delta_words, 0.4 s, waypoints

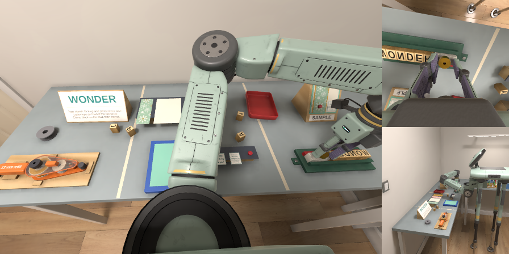R 398 396 218, 0 100 0, -98 0 -18, 34. Base. Head -3 52. Camera 460, 0 79 62, 100 0 0

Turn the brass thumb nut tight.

R right 0 ccw 26 close 11 E499499
